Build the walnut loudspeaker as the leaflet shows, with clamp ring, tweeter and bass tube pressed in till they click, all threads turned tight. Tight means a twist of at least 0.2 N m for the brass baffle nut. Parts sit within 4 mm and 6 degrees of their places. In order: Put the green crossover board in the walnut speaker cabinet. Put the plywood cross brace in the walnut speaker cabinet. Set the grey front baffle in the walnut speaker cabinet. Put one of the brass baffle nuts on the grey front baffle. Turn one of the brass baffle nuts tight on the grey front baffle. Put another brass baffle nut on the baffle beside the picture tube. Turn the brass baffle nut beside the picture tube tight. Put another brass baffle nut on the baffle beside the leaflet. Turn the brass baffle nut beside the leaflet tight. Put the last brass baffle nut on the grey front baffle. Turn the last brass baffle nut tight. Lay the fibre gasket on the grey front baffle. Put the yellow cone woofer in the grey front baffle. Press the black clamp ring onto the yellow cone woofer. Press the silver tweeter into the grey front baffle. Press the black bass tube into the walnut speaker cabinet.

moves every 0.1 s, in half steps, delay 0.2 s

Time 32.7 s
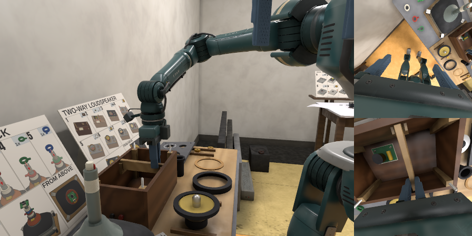C513 R481577423502600501525498597012e518491479 L530496320500600500463500593110e579458266

hold
hold
hold
R500500500
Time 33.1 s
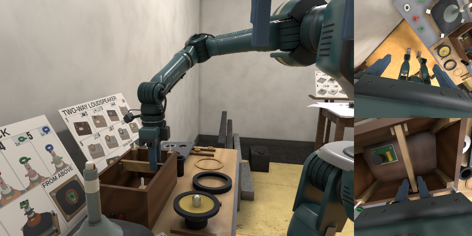C513 R481578423501600502525498597024e518491479 L529496320500600500463500593110e579458266

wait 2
R500474500
R501448506500500500540
R506436530500502500540
R512438561500506500540
R515458584498508501537
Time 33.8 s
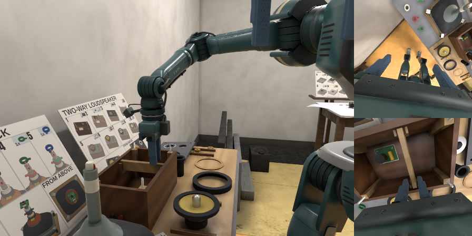C513 R481570424501600501525498597031e521488483 L529496320500600500463500593110e579458266

R517480599500510500500
R519498602500510500500
R518508600500508500500
R517516603500510500500
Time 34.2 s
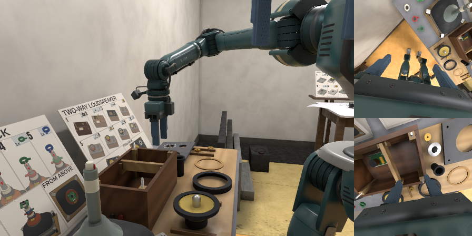C513 R485562443501600501532499595067e536485496 L529496321500600500463500593110e579458266

R517520603500510500500
R517524603500510500500
R516526601500510500500
R517530599500510500500
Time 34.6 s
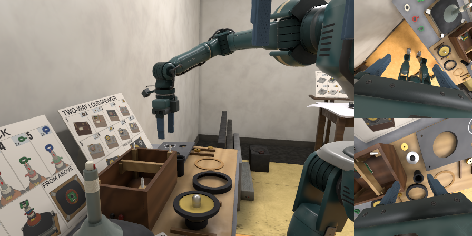C513 R490567469501600500539499592072e550484504 L529496320500600500463500593110e579458266

R517534599501510502500e537500513
R517538599501508502500e531504509 Le500504500
R515540595500508500500
R515544593500510500500
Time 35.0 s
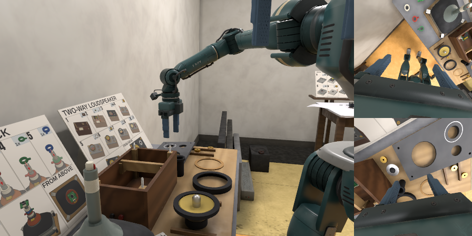C513 R494574491501600500545499589072e558484507 L530496320500600500463500593110e579459267

R516550588500510500500
R511550573501506502500
R508548556501504502500
R505538533
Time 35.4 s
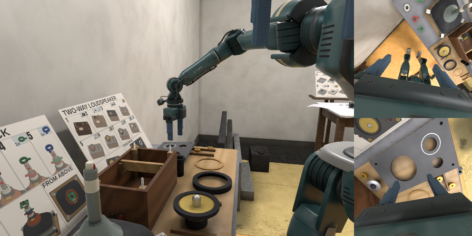C513 R498584510500600500551500586072e557484507 L529496320500600500463500593110e579459266

R503528516500502500500
R501514506
hold
R500500500
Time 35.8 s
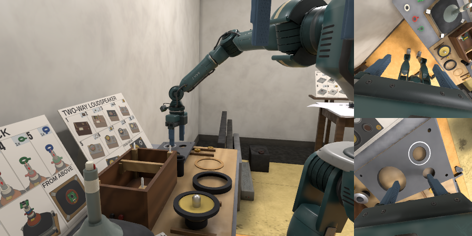C513 R498591515500600500552500586072e553485505 L529496320500600500463500593110e579459266

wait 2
R504516500501500493500
R507530501500498487500
R504534500
R503530501500500496500
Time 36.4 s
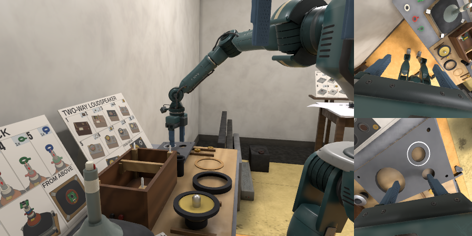C513 R499593515504600500552498586072e549487504 L530496320500600500463500593110e579459266

R503522501
R499514498
R500508500
hold
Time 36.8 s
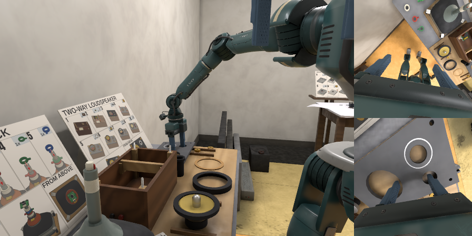C513 R500599515507600500551496586072e545489501 L529496320500600500463500593110e579459266

hold
hold
R500500500500500500460
R500500500500500500460
R500500500500500500460
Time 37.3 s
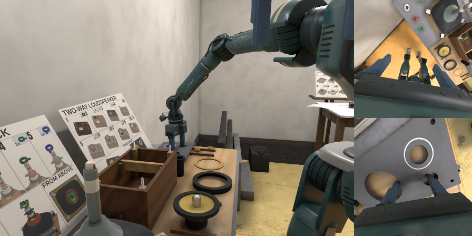C513 R500599515507600500551496586068e544489501 L529496320500600500463500593110e579459266

R500500500500500500460
R500500500500500500490
R500500500500500500490
R500500500500500500490
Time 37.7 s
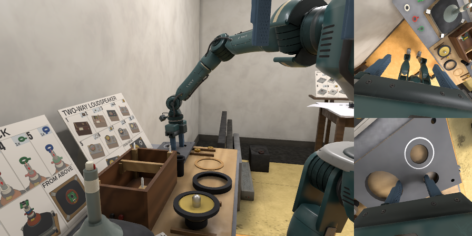C513 R500599515507600500551497586056e544489501 L529496320500600500463500593110e579459266

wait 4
R500482500
R499460498
R496430493
R496408482
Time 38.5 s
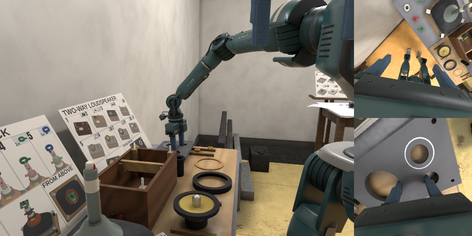C513 R500595515508600500551496586056e548488503 L529496321500600500463500593110e579459267

R493402468
R489406454
R484418441499498503500
R482428427
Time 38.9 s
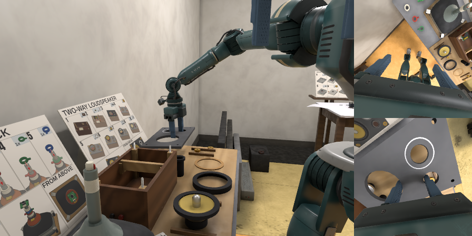C513 R497573507507600500551496586056e559483507 L529496320500600500463500593110e579459267

R480438414
R477452409
R477462402499500503500
R477470402
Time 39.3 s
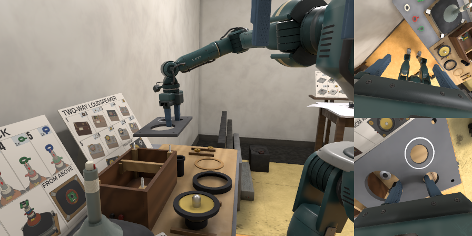C513 R493562491506600500551497586056e559483507 L529496320500600500463500593110e579459267

R476478401499498503500
R475484399499498503500
R476490396
R477496398499500503500
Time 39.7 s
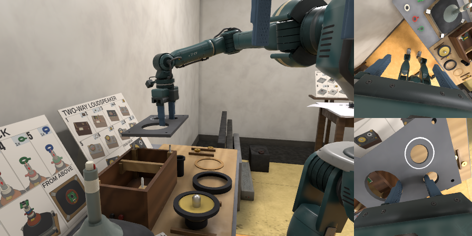C513 R487557469504600501551498586056e549484504 L529496321500600500463500593110e579459267

R475502399
R475506399500500504500e431506456
R476510401e432504449
R475514403
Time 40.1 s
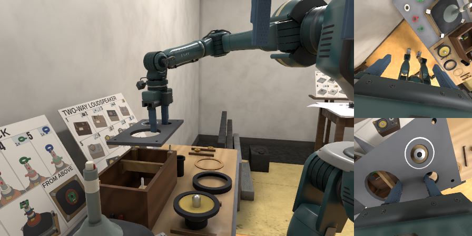C513 R481558443501600501551498586056e534486495 L529496321500600500463500593110e579459266

R479520417499500503500
R483520433
R490520456
R495518476
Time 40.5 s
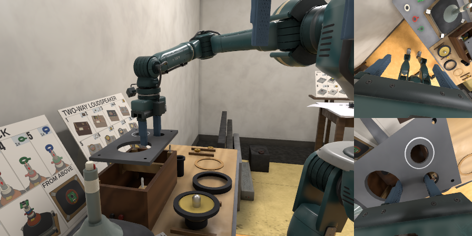C513 R476561427500600501551499586056e522489484 L529496320500600500463500593110e579459266

hold
R499500498
R500498500
hold
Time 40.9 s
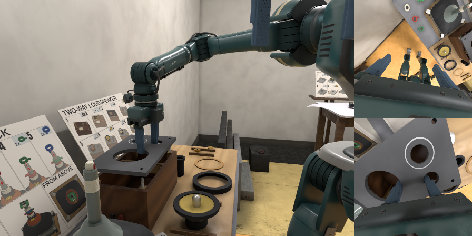C513 R476564424500600501551499586056e520490481 L529496320500600500463500593110e579459266

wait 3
R500508500500500504500
R502518499501500506500
R503520501
R500516500
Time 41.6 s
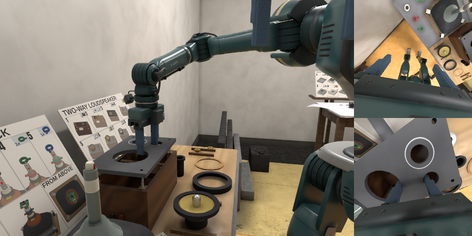C513 R476566424498600501551500586056e520491481 L529496320500600500463500593110e579459266

R499512498
R500510500
hold
R500500500
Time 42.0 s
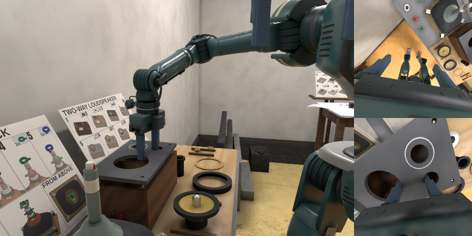C513 R476570424497600501551500586056e520492481 L529496320500600500463500593110e579459266

hold
hold
R500508500
R500516500
R500516500
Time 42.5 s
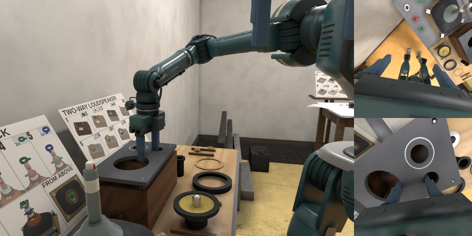C513 R476571424497600501551500586056e520492481 L529496320500600500463500593110e579459266

R499510498
hold
hold
hold
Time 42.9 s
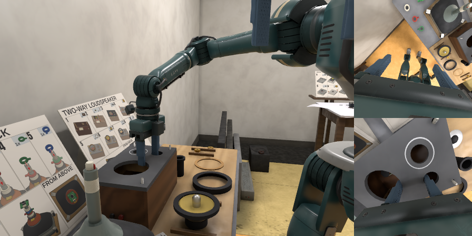C513 R476573424497600502551500586055e520493480 L529496320500600500463500593110e579459266

R500502500500500500512
hold
hold
hold
hold
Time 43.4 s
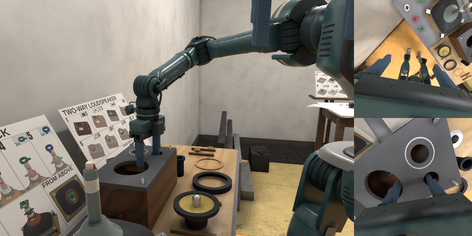C513 R476573424497600502551500586067e520493480 L529496320500600500463500593110e579459266

hold
R502476504
R504454509500504500472
R515448535500514500500
R530456565500526500500
R541476583497534499500
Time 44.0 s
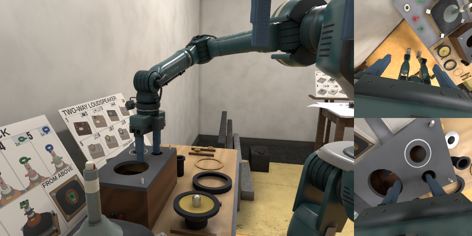C513 R477567426497600502553500585058e523490484 L529496320500600500463500593110e579459266

R543496588497536499500
R541510589499536498500
R541516589499536498500
R542522591499538498500
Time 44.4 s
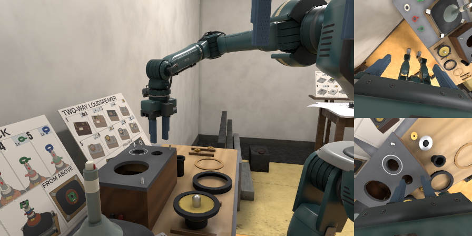C513 R487563447498600501575501566039e538487498 L529496320500600500463500593110e579459266

R541524589499536498500
R541528589499536498500
R542530586500536500500
R540530585500534500500e557488521
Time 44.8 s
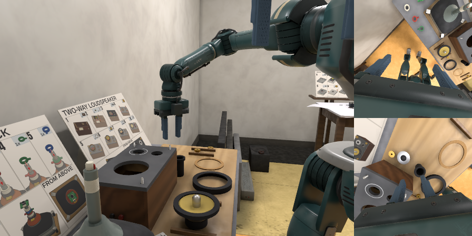C513 R495568464499600500589501546039e553483505 L529496320500600500463500593110e579459266

R541532587499534498500e554492516
R539534583499536498500
R540538585500536500500
R540540585500534500500
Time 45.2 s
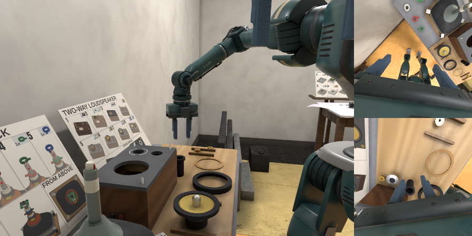C513 R506576485499600500599501517039e565480509 L529496320500600500463500593110e579459266

R540540585500534500500
R538542582500534500500
R536542578499532498500
R531540567499526498500
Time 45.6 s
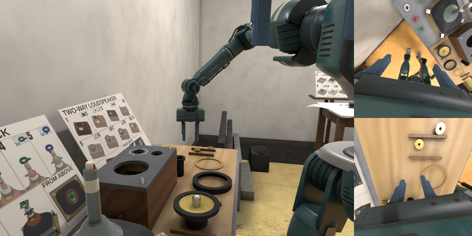C513 R514583502499600500600501494039e570478509 L529496320500600500463500593110e579459266

R524536553500520500500e498512501
R515530535502514499500
R507520519502508499500
R504510509500504500500
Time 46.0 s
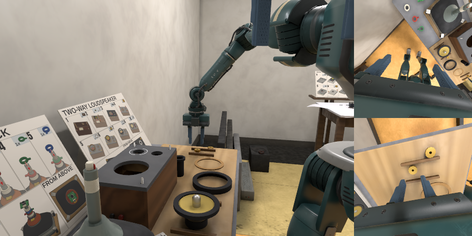C513 R520592516500600500597500475039e569480509 L529496320500600500463500593110e579459266

hold
R500500500
hold
hold
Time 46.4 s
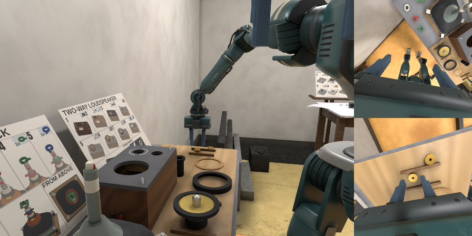C513 R521594517500600500596500473039e568481509 L529496320500600500463500593110e579459266

hold
R500512500
R498524501
R498526501
R500522500e474504493
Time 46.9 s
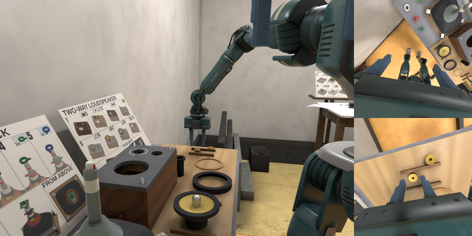C513 R521596517500600500596500473039e565482509 L530496320500600500463500593110e579459266

R502516499e477502494
R503512501e483502497
R500508500e490502498
Re496502500
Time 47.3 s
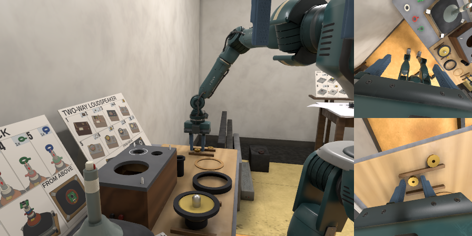C513 R521600517500600500596500473039e561482508 L529496320500600500463500593110e579458266

hold
hold
R500498500500500500460
hold
R500500500
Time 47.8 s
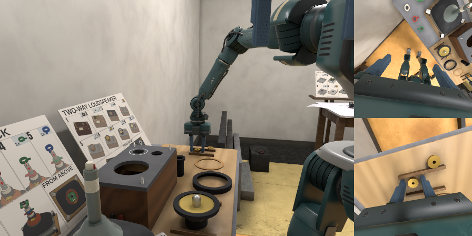C513 R521601517500600500596500473035e560483508 L529496320500600500463500593110e579458266

hold
hold
hold
hold
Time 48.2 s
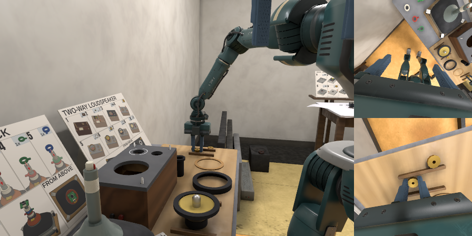C513 R521601517500600500596500473024e560483508 L529496320500600500463500593110e579458266

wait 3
R499502498
hold
hold
R498486496500498500500
R495468489500492500500
R488454466500474500500
R479448439501452502500
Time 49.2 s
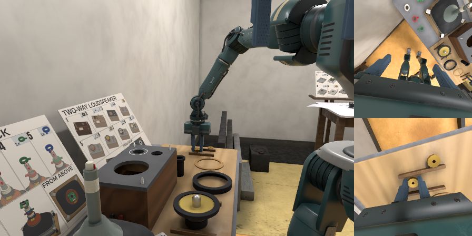C513 R520597516500600500597500476024e563481508 L529496321500600500463500593110e579458266

R472448425501438502500
R468452417500432500500
R467454414500430500500
R468456413501430502500
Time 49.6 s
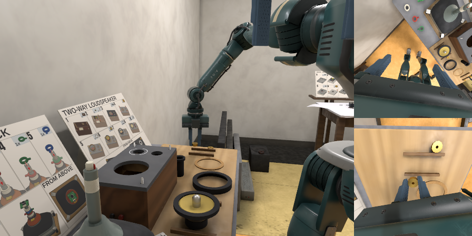C513 R515587503499600500599501512024e567478509 L529496320500600500463500593110e579458266

R468458413501430502500
R468460413500430500500
R467460414500430500500
R466458412500428500500
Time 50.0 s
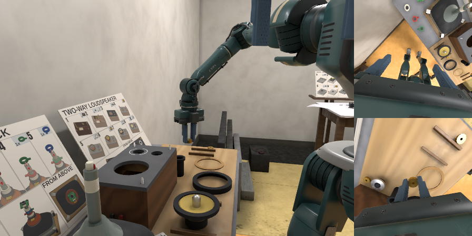C513 R508578484499600501579500561024e563479508 L530496320500600500463500593110e579458266

R468460413500430500500
R467462414501430502500
R467462414501430502500
R467462416500432500500
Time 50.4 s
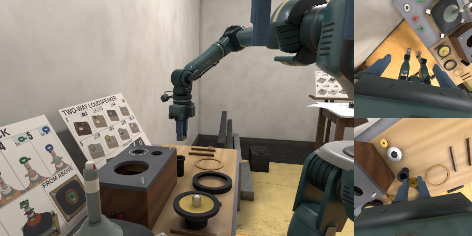C513 R499568462498600501529500596024e553482505 L529496320500600500463500593110e579458266

R472468425502440499500
R477476440501450502500
R484482459501464502500
R490488476500480500500
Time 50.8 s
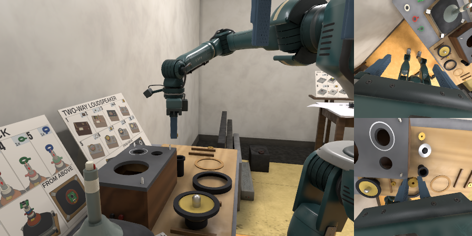C513 R493561447498600501487499599024e541486500 L529496320500600500463500593110e579458266

R494494487500490500500
hold
hold
hold
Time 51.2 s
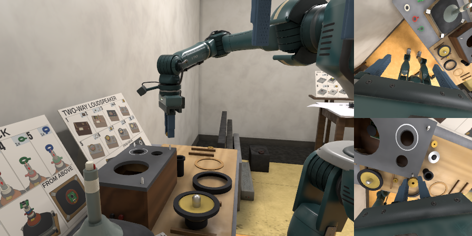C513 R491559442498600501473498596024e538487498 L529496320500600500463500593110e579458266

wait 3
R500510500500474500500
R500518500500450500500
R498528501500446500500
R498532501500452500500
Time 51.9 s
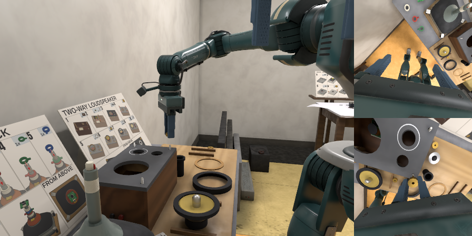C513 R491561442498600501460498592024e538487498 L529496320500600500463500593110e579458266

R500530500500472500500
R500524500
R500520500
R500518500500500500500
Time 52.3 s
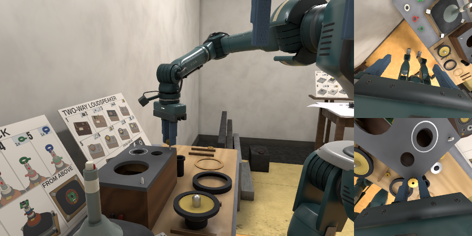C513 R491567442498600501436498577024e537489497 L529496320500600500463500593110e579458266

R498510501
hold
hold
R498506501500550500500
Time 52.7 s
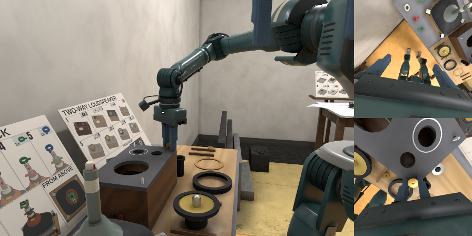C513 R491569442498600501436498577024e537489497 L530496320500600500463500593110e579458266

R498504501500600500500
R498504501497616499500
R498504501497618499500e498494501
R501502502497618499500
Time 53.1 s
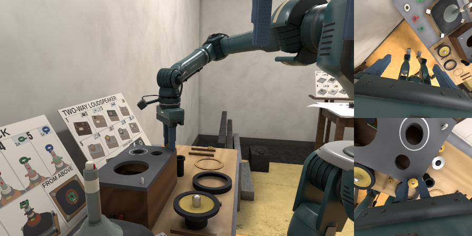C513 R491569442498600501478498598024e537490497 L530496320500600500463500593110e579458266

R500502500497620499500
R500502500497618499500
R500502500497618499500
R500502500497618499500
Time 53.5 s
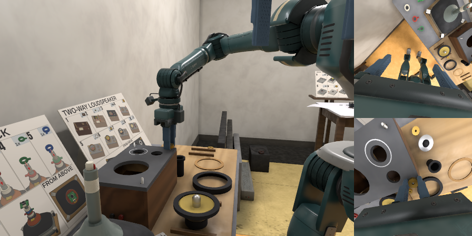C513 R491569443498600501563500578023e537489497 L530496320500600500463500593110e579459266

R500502500498616501500
R499502498498616501500
R499502498497620499500
R499502498498618501500
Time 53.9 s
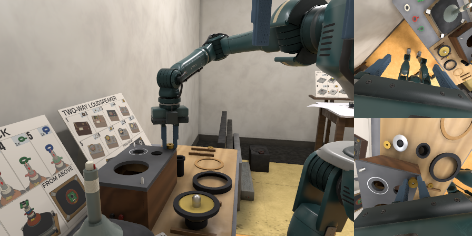C513 R491569443499600501600501500023e537490497 L530496320500600500463500593110e579459266

R499502498498616501500
R499502498498618501500e498494501
R497502499498618501500
R497502499498618501500
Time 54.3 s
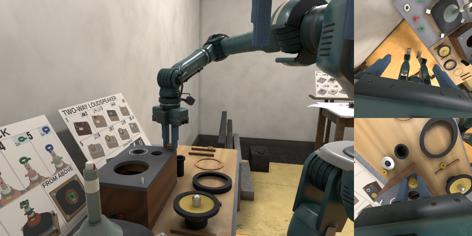C513 R492569443499600501563502422023e537489497 L530496320500600500463500593110e579459266

R497502499498620501500
R497502499498618501500
R497502499498618501500
R496502500498618501500
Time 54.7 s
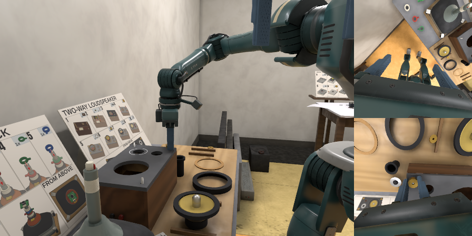C513 R492569442498600501468501405023e537490497 L530496320500600500463500593110e579459266

R496502500498618501500
R496502502496620502500
R496502502496620502500
R496502502498618501500
